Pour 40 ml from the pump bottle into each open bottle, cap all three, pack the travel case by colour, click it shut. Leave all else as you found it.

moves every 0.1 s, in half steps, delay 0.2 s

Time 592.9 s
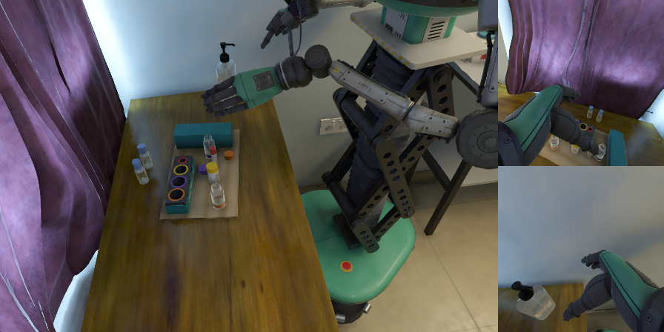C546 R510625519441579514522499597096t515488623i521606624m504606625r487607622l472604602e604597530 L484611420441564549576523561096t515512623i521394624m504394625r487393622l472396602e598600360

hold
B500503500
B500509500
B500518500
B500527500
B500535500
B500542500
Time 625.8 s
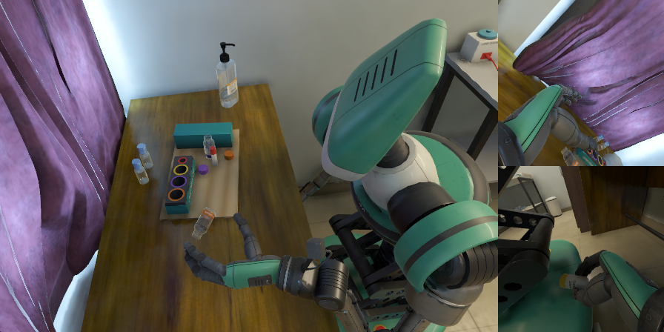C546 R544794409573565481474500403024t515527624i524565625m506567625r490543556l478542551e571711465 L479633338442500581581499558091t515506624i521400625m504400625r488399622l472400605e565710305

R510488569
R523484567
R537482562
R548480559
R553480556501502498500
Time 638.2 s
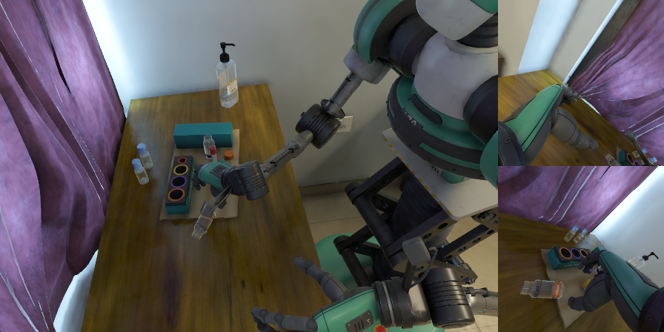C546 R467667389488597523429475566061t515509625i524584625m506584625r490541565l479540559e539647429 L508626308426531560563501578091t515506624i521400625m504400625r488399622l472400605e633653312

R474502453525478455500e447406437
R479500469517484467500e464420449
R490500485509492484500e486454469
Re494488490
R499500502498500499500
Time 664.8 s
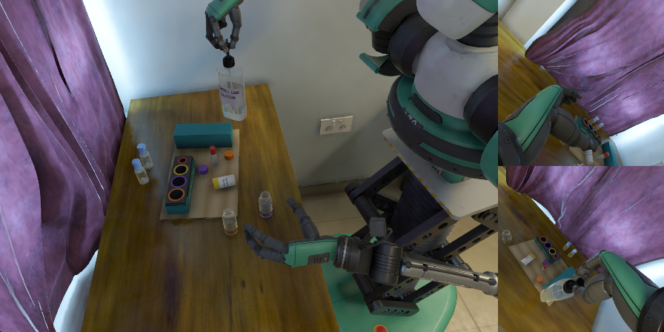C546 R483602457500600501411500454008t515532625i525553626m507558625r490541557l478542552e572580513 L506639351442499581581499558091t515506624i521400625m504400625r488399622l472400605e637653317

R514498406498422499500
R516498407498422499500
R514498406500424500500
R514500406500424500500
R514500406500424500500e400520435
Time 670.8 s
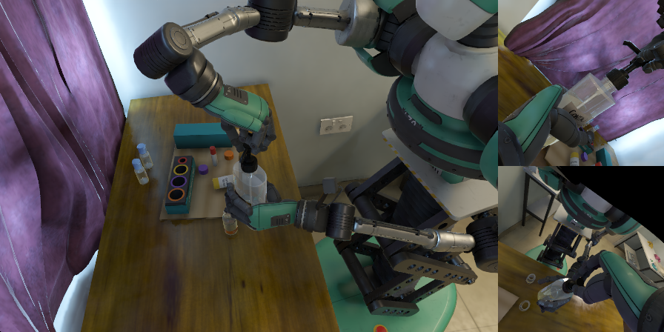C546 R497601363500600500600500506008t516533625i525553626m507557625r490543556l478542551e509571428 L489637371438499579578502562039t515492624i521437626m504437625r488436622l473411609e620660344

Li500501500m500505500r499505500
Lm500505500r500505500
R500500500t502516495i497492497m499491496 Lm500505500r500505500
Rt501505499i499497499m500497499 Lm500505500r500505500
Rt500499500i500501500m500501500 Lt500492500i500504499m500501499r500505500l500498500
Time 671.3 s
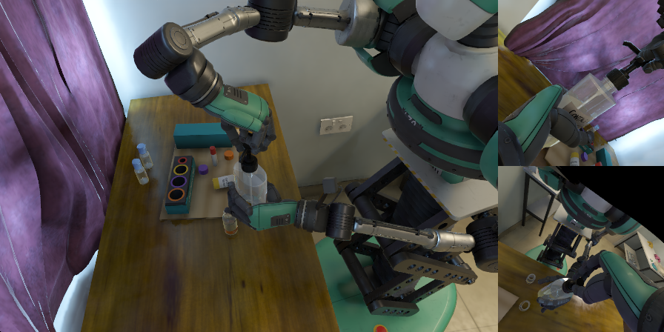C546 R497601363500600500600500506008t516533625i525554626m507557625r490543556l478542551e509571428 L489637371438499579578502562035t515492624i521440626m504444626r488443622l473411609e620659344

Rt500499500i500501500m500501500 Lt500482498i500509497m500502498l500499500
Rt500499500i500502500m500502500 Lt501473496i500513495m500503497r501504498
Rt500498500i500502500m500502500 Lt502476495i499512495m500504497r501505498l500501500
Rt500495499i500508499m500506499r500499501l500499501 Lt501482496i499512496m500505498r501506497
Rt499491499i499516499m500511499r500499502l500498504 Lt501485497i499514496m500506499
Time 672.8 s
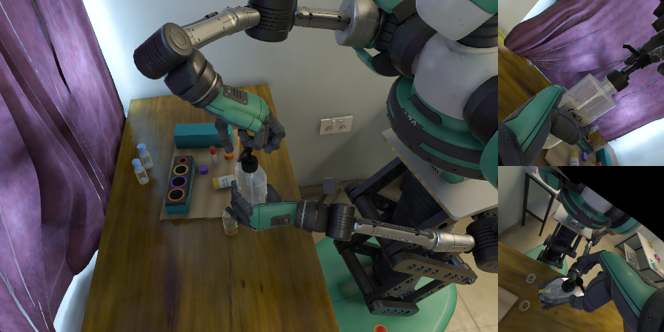C546 R497601363500600500600500506052t515513624i524580626m506581625r490539565l478539559e509571428 L489637371438499579578502562010t515476623i521447624m504454622r488450621l472415609e620660343

hold
hold
R502496501
R502484501e504484499 Li499514494m500503498l500501500
R500472500499504502500e508470502
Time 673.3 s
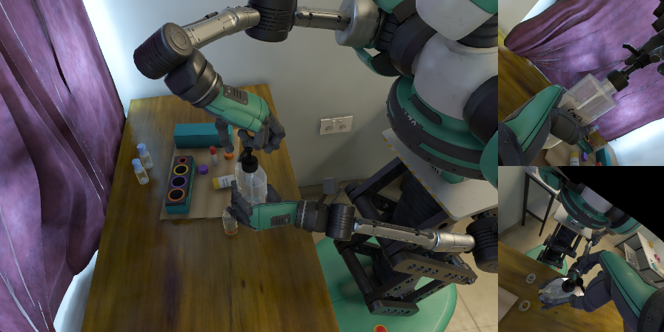C546 R497601363500600500600500506052t515513624i524580626m506581625r490540566l478539559e509571428 L489637371438499579578502562010t515476623i521447625m505454622r488450621l472416609e620660343

R500470500499524502500e503474518
R500478500500550500500e499488541
R499488502498576499500e496490574
R499498502498592499500e499490593
R499498502498600499500
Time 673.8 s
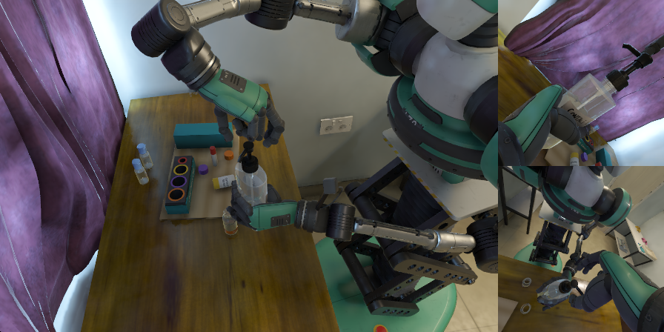C546 R497596363499600500598501480052t515513624i524580626m506581625r490540566l478539559e510566432 L489637371438498579579502562010t515476623i521447624m505454622r488450621l472417609e620659343

R502498501498602501500e516484600
R502500501498600501500
R500500500498600501500e533468582
R500498500498602501500 Lt504483496i499513495m500503498r500501500l500501500
R501498502498602501500e546446550
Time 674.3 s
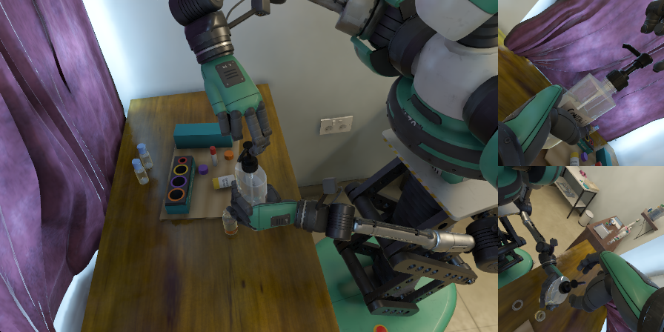C546 R497596363500600501542501409052t515513624i524580626m506581625r490540566l478539559e513562457 L489637371438499579579502562010t515476623i521447624m505454622r488450621l472417609e620660343

R502500501498600501500
R500498500499600502500e553424504
R498496499499600502500
R500496500499602502500e539434463
R500498500499602502500e519456447
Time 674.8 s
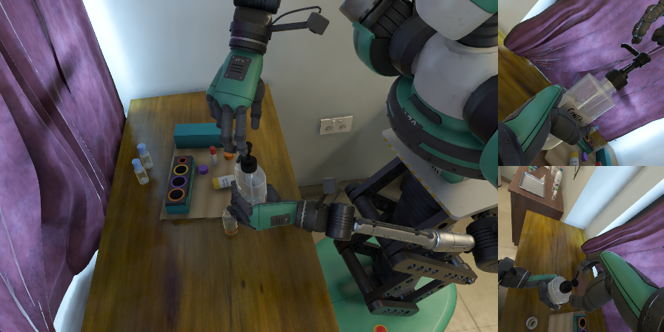C546 R497595363500600500443500418052t515513624i524580626m506581625r490540566l478539559e528542467 L489637371438498579579502562010t516476623i520447625m504454622r488450621l472418609e620659343

R500498500499598502500e503472437
R499498498501584502500
R499500498501566502500
R499512498501538502500
R499526498
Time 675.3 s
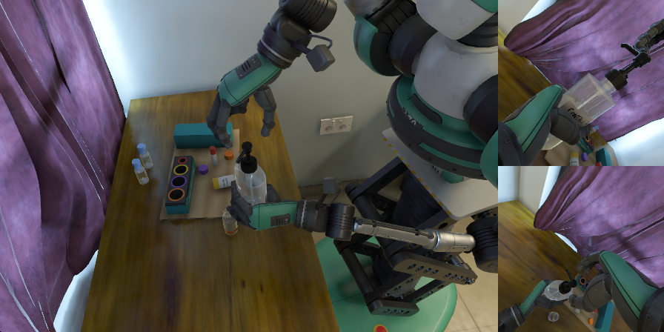C546 R497595363500600499402500480052t515513624i524580626m506581625r490540566l478539559e531534455 L489637371438499579578502562010t516476623i520447625m504454622r488450621l472418609e620659343

R498546499 Lt502483497m500504498r500502499l500501500
R498560499
R498560499
R498548499 Li500515494r500501500l500501500
R500526500
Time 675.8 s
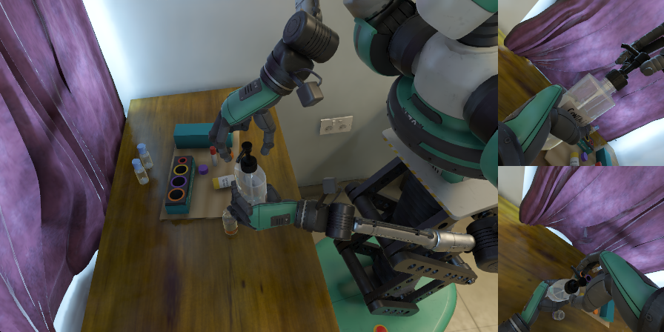C546 R497606362500600500400500491052t515513624i524580626m506581625r490540566l478539559e529535448 L489637371438499579578502562011t515476623i520447625m504455622r487450621l472419609e620659343

R502506501
R502500501 Li499513494r501502499l500501500
hold
R500500500501500498500t500503500i500497500m500498500
R504504501505500497500t500505500i500495500m500495500
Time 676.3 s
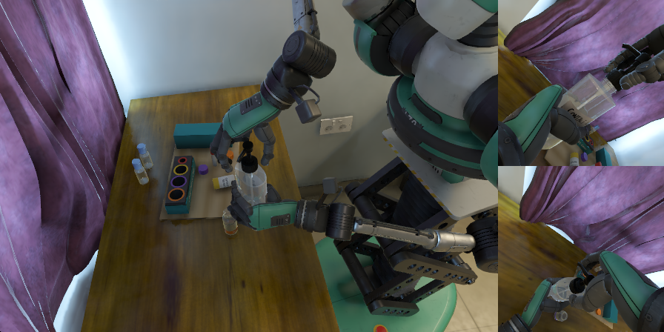C546 R496611362499600500400499491052t515513624i524580626m506581625r490540566l478539559e527537446 L489637371438499579578502562010t515476623i520447624m504455622r488450621l472420609e620659343

R506506502509500496500i500495500
Rt500504500i500495500m500495500 Li500513495m501505497l501501500
Rt500504500i500494500m500496500
Ri500494500m500496500
Rt500504500i500494500m500496500
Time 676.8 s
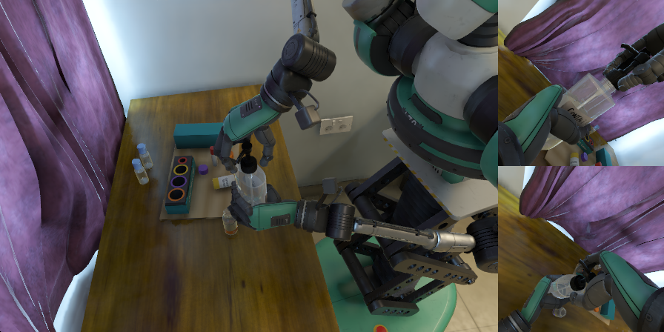C546 R497612363502600504400502491041t515519624i524574626m506575625r490540566l478539559e527537445 L489637371438499579578502562010t515476623i520447624m504455622r488450621l472421609e620659343

Rt500504500i500494500m500496500
Rt500504500i500494500m500496500
Rt500504500i500494500m500496500
Rt500501500i500499499m500496500
Rt500499500i499500499m500496500
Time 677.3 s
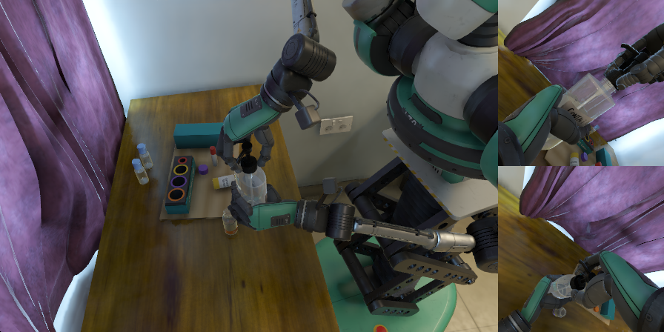C546 R497612363502600504400502491028t515524624i524565626m506568625r490540566l478539559e527537445 L489637371438498579578502562010t515476623i520447624m504455622r488450621l473421609e620659343

R502500501501496498500m500496501 Lm501505496r500501500l500501500
R502500501501480498500t500502500i499499500m500501500e500502516
R501500498501464498500t501514497i499493499m500496498r500500499l501501499
R501500498499456498500t502524494i499488497m499491496r500500497l501500497
R502502499499454498500t501524493i499487496m499490496
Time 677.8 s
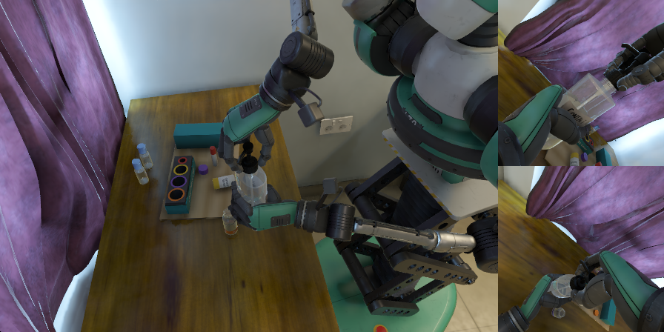C546 R497612363502600505402503481027t515523625i523565625m506565625r490540566l478539559e526537446 L489637371438498578578502562010t515476623i520447624m505455621r488450621l473422609e620659343

R503500497499454498500t500524492i498486495m500490496r500500497l501500497
R504500495499456498500t498526491i498484495m500490496r500500497l501500497e493520533
R505500497498472499500t496529489i497482494m500489495r500500497
Rt494528490r500500497l500500498
Rt493528489r500500497l500500498
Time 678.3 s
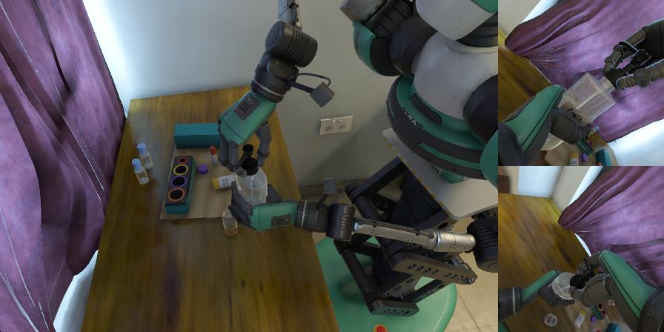C546 R497612362502600504417504444023t522527624i524565626m505563624r490540561l480539555e524542456 L489637371438498578578502563010t516476623i520447624m505455621r488450621l473422609e621659344

Rt492528490
R501500498501496498500
R503502497501482498500t491528489r499501498l500501499 Lt501483496m500506496r500502499l500501500
R507502498501468498500
R507500498501476498500
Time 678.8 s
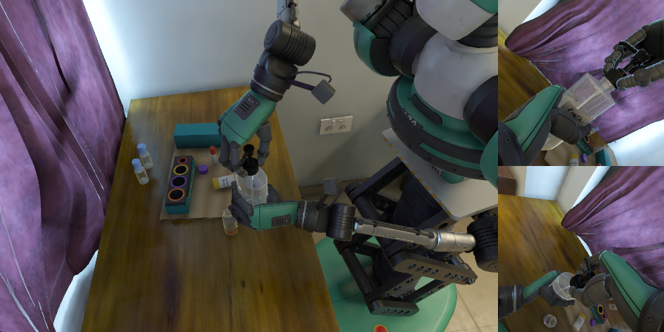C546 R498612362502600504421504438023t521527624i523566626m505563624r490540558l479539553e523544458 L489637371437497578578502563010t516476623i520447624m505455621r488450622l473422609e621659344

R504500499500490500500t489528489m501490496r500502499l500501499
hold
hold
R504502499501480498500t488528489r500501499l500501500 Lt500484497l500501500
R506502500501464498500
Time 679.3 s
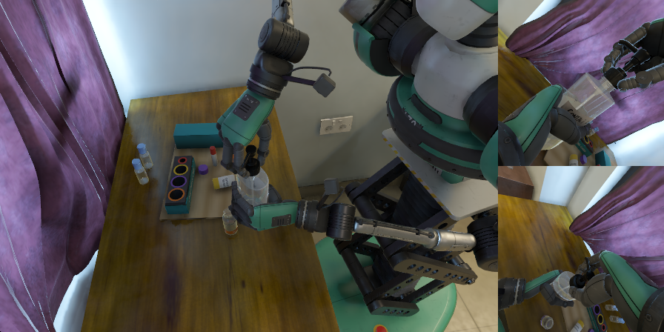C546 R498612362502600504428504431022t521527624i522566626m504562624r490542556l478541551e522546460 L489637371437497577577502563010t516475623i520447624m505454621r487450621l473423609e621659344

R506502500500472500500t486528488
hold
hold
R502500499t498527490i499485495m501486495
R499500502501498498500t508519496i500493497m501488496l500500499
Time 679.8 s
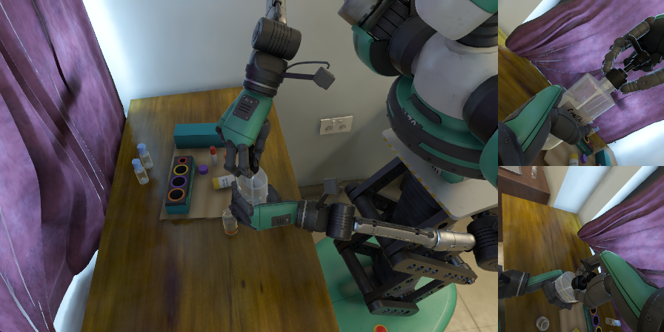C546 R499612361501600504440504420021t502528622i523561625m506566625r490543556l478542551e521549463 L489637371437498578578502563010t515476623i520447624m505455621r487450621l473423609e620659344

R494500507501488498500t512517497i499495498
R489500509501476498500t513518496m499489496e496516515 L500500500500502500500
R492500508498460499500t512521495i498494498e492528521 L501500498498508501500
R497500503496442501500t510524493i498490497m499488496e483548522 L501498496495516503500
R502502501495424503500t508527491i498487495m499486495l501500501e471578521 L502498494493522504500
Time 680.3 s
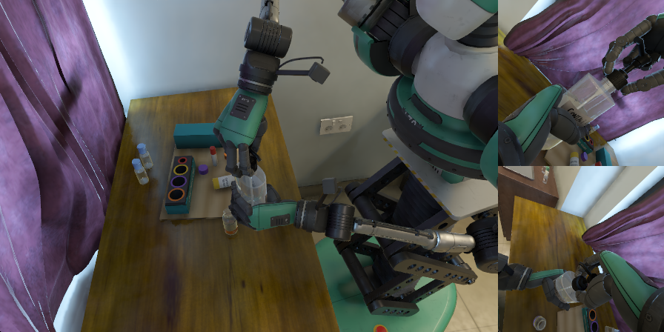C546 R498612362501600504451504413023t507526623i524562625m507566625r490543556l478542550e520551465 L489637372439498579579502561010t515476623i519447624m505455621r487451621l473423609e620659343

R502502501495408505500t505529490i497485494 L502498494490528506500
R501502502494400507500t505529490 L502500492488530505500
R501502502493398509500 L502500492488530505500t503483497l500501500
R502500501495406509500e477536456 L502498492488528505500
R502500501497414510500 L503494497489528503500e427410359
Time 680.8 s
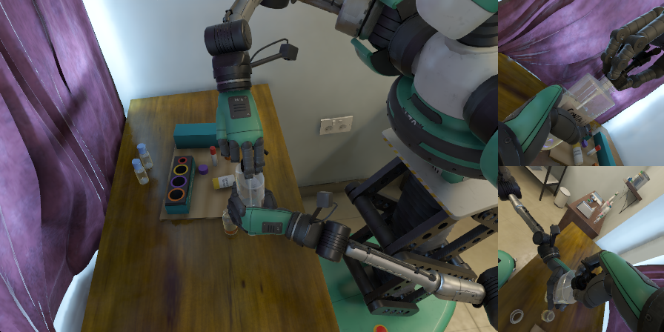C546 R497612363495600497527498404023t512526624i523563625m506565625r490543556l478542551e514569467 L490638371459504591591510541010t515476623i519447624m505455621r487451621l473423609e612658314

R504500501497424510500t506530489 L502494499489524501500e416386369
R504504501500440508500 L500500500491516502500t501484496i501512495l500501500
R502502501500452508500 L497500487491512502500i501514495e430376424
R502502501500456508500 L499502483490512499500e449400453
R501500502500456508500 L499498487490512499500t501484497i498510497l500501500
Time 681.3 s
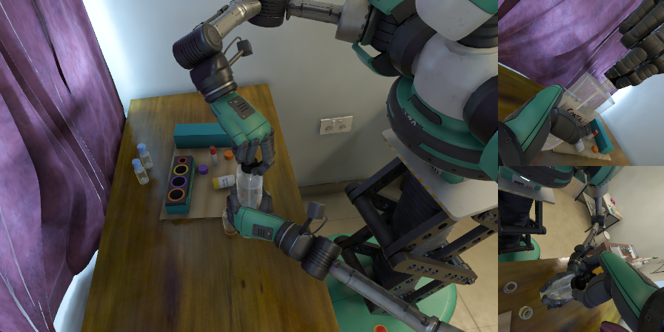C546 R498612363490599488585502447023t514526624i523564625m506564625r490543556l478542551e509576455 L491638371479510597597515519010t516476623i522447624m505455621r487450621l472425609e588626275

R499500502501444511500e495492457 L502498494491516502500t502484497i497508497
R499500504503422518500e499480446 L502498492489524501500i497511496l500501500
R501498504504406524500t503521494i498487496m500491497e502476447 L501498490485528500500i499514494l500501500
R501498504503400528500t503520494i499488496m500492497 L501498490485530500500
R501500504505400528500e505482460 L503498490486532498500
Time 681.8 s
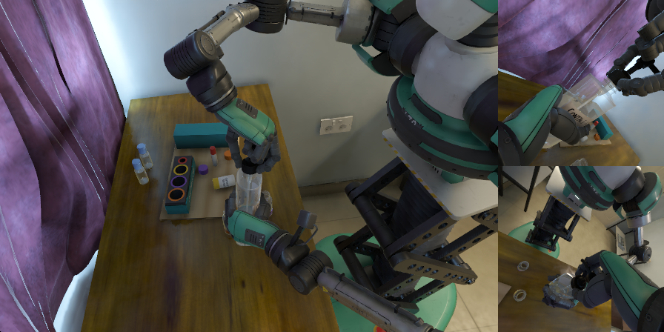C546 R498612363487597481599513498023t514526624i523564625m506565625r490543556l478542551e508574446 L492639368494518598599516503010t514476623i521446625m505455621r487450621l472426609e580609271

R501498504506402531500t504522494i498487496m500491497e509468469 L503496490484532498500t503483497i498509497l500501500
R501498504507412529500t504525492i497486495m500489496e513456483 L501498490486528498500
R501498504506426524500t505529490i497485495m500488496e514454494 L500498492488522499500i498511496l500501500
R501500502504450516500t505531489 L501498496492516500500t503484497i498515494l500501500
R501502502502478507500 L501500498
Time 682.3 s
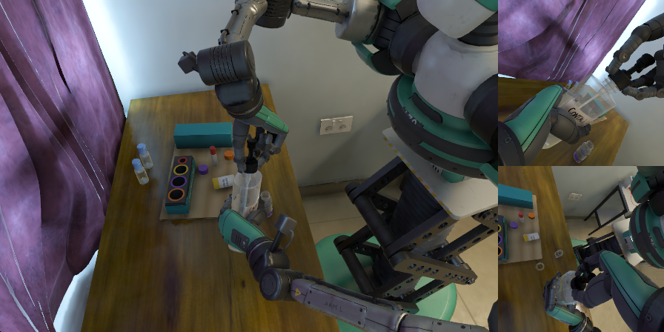C546 R498612363482594470558535574024t514525624i523563625m505564625r490543556l478542551e509566436 L493639365519531593596512476011t515476623i522445625m505455621r487451621l472427609e568588274

Li498511495m500505497l500502500
hold
hold
Rt502516496i499492498m500494498 Li498513495m499507496l501502500
Rt499500500i500499500m500499500 L498498501
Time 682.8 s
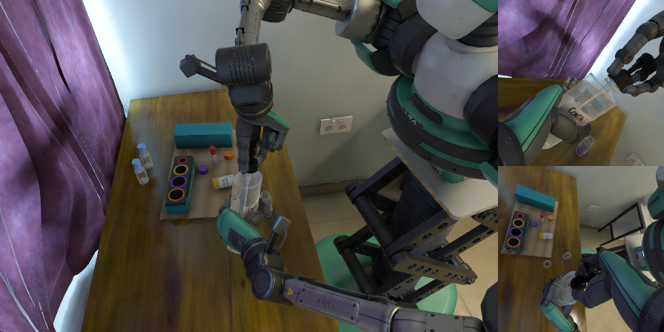C546 R498612363482593468543536583023t514525624i523563625m505564625r490543556l478542551e510563436 L494640364524534591595511471010t516476623i522447624m507455621r488451621l472429609e566585276

R501500502500502500500t500499500i500501500m500501500
Rt500499500i500502500m500502500 Li498514495m500504498l500501500
Rt501500500i500503500m500503500
Rt500499500i500503500m500503500 Li499514494m501502498l500501500
Rt500494499i500509500m500509500r500500503l500499503
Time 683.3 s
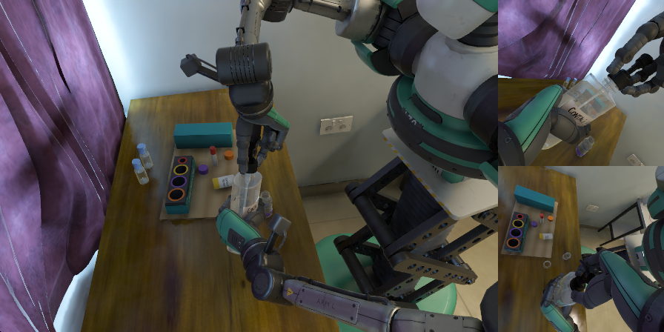C546 R498612363482593469543536582029t514522625i523565625m505565625r490543556l478542551e511563436 L494640364524534591595512471010t515476623i520446625m504455621r488451621l473431609e566585276

Rt500489499i500514500m501513500r500499504
Rt501490499r500498507l501498506 Li499512496m500504498r500501500l500501500
Rt501496500l500499503
Rt500501500m500502500r500501503l500500503 Li499513495l500502500
Rm500501500r500500502l500500502 Li500516493m501503498
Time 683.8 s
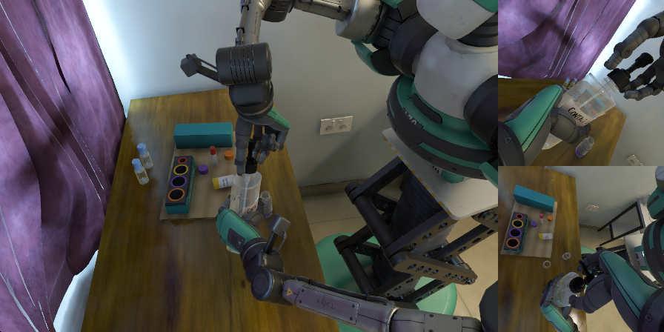C546 R498612363482593469544536582053t515511624i523579625m506579625r490541561l479540556e510563436 L493639364524533591595512471010t516476623i521446625m504455621r487451621l472432609e566585276

R500496500r500500502
R501492502r500499503 Li499512495l500502500
R504478507r500499501l500500501 Li497509497m501504498r500502499
R508460515r500499501
R512446518497514495500 L499498502499496502500i498514494m500505497l501502500
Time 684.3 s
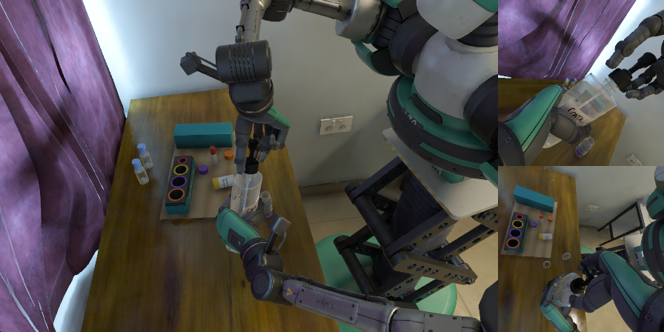C546 R498611364482593469544536582052t515513624i523580625m506580625r490541565l478540558e511563437 L493640364524533591595512471010t516476623i523447624m505455621r487451621l472434609e566585276

R513444520493536488500l501499501e508480525 L499498502501492502500
R510456515487562480500e504490530 L498498501503486505500
R508474508485582473500e499506539 L498498501502482507500t502483496i497511496m501503498r501502500l501502499
R503488505482592466500e497516549 L496500501502478507500
R501496502481596466500i501500500e497522562 L494498500504478507500
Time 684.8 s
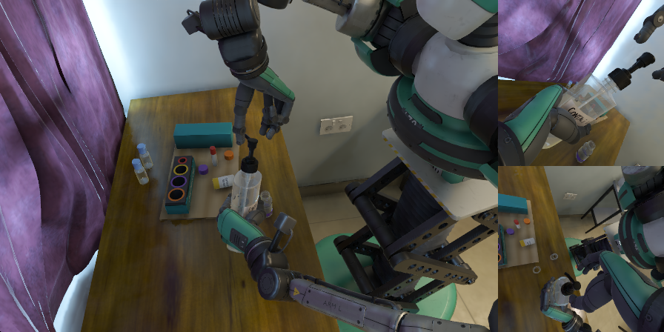C546 R500598368481593469572535560052t515513624i523580625m506580625r490540566l479539560e512559442 L493639365516532593596515478010t516476623i523447624m504455621r487451621l472436609e568588274

R502502501481598466500 L496498501504478507500t502484497i499516493m500505497r500503499
R502500499481598466500e510522582 L498496501504478509500
R502500499481596466500 L498498499504478509500i499514494r501504499
R502500499480596467500 L496498499504478507500i497510496m501503498
R502502501480596467500e534518588 L496498501504478507500
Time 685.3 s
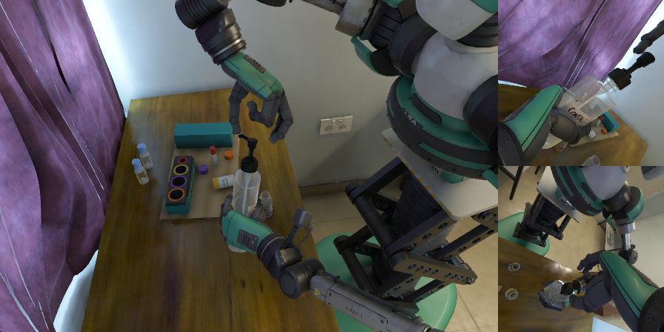C546 R501597368484594469593504464052t515513624i524580625m506580625r490540566l479539560e513565464 L490639365492529595597523501010t516476623i523447624m504456621r487451622l472437609e579604270

R500502500480594467500 L496498501502478507500t501483496i498513495r501504498
R501500498481592470500e546496573 L497496503502480509500i499515494m500504497
R501500498483586470500 L498496501504482509500
R500498500485580473500 L497496495504482507500i497512496m500504498r500504498
R500498500486570477500e541464530 L495498495503482505500i496510497m501503499
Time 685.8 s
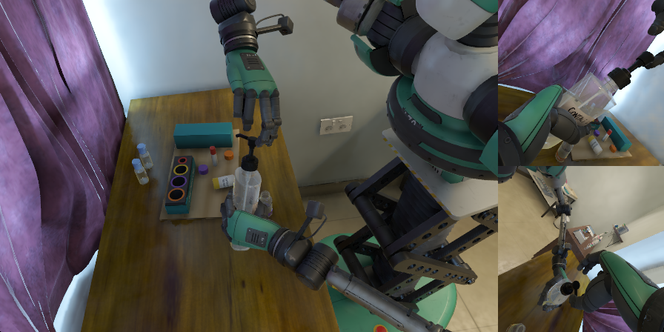C546 R501597368485593468529473408052t515513624i524580625m506580625r490540566l479539560e524566484 L488638366473525593594529520010t516476623i524447624m504456621r488451622l473437609e593631278

R501498498488560482500 L495500495503484505500i497511496m501502499
R500498500490554483500e534446503 L497498497503486505500t501483497i498516493m501503498
R500500500490552483500e527456499 L496496499503488505500
R502500501490554483500e511482499 L496496499503488505500i499514494m500504497
R500500500489554480500e493506496 L496498499501488504500
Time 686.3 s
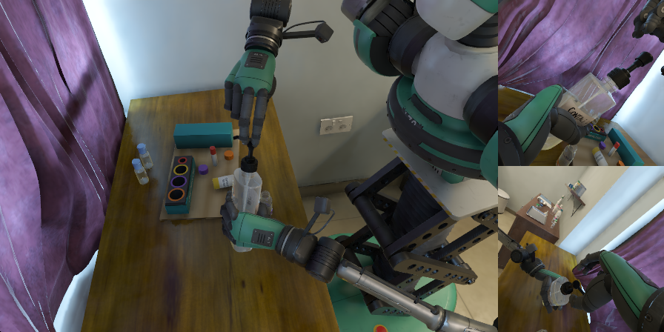C546 R501597368484593466476463410052t515513624i524580625m506580625r490540566l479539560e532557488 L487638364460521589589532532010t516477623i521447625m505456621r487452622l472437609e602646291

R498496499489556480500e484508489 L498498499501488504500
R498496499487566478500 L498498499503484505500i498511496
R499496498485582473500 L496496499504482507500
R501498498481592470500e482446429 L497496497504480507500i498512495
R498498499482596468500 L497496497504478507500i499515493
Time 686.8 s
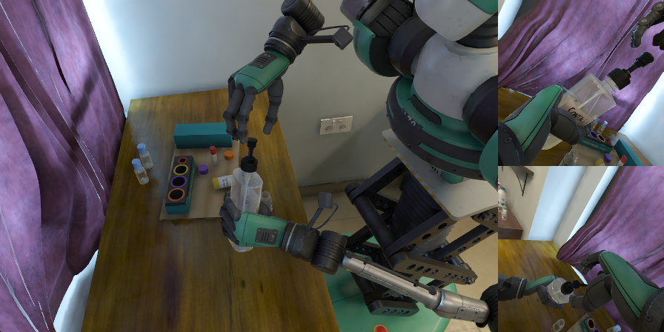C546 R501597368484592465420467450052t515513624i524580625m506580625r490540566l479539560e530553482 L485637363446516583581536546011t516477623i521446625m505456621r487452622l472437609e609656309

R498498499482598466500e488442403 L499496498504478507500
R500500500482600466500 L497498497502478507500i499513495
R499500502482598466500e496462403 L497498497502478507500
R501500502482598466500 L497498497504478507500
R501506498486588469500 L497496497504480507500i499515493r501504498
